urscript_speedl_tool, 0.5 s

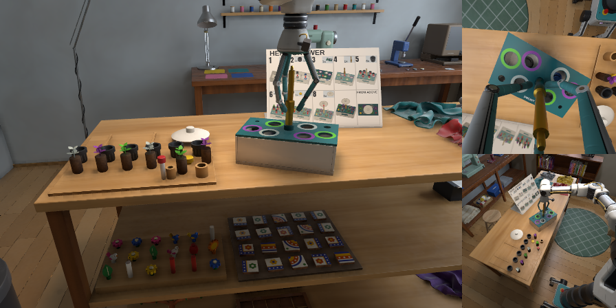R 160 251 872, 0 100 0, -94 0 34, 32, tips 0 -23 200, 19 11 200, -19 11 199. Base. Camera 408, -1 41 91, 100 2 0

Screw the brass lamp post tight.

speedl(in_tool([0.000, 0.000, 0.000, -0.01, -0.01, -1.94]), a=5)
rq_move(209)
set_thumb([0.000, 0.000, 0.000])
set_index([0.000, 0.000, 0.000])
set_middle([0.000, 0.000, 0.000])
set_base([0.000, 0.000, 0.000])
